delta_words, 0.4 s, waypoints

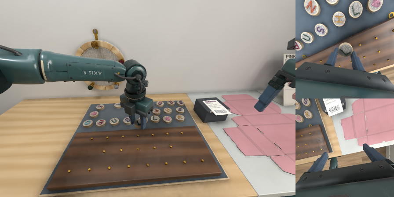R 358 184 260, 0 99 14, 100 -1 7, 110. L -38 328 342, 2 100 3, 83 1 -55, 40. Base. Camera 412, 0 53 85, 100 0 0

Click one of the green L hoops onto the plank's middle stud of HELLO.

R right 0 L right 6 near 6 cw 4 close 10 B499500500
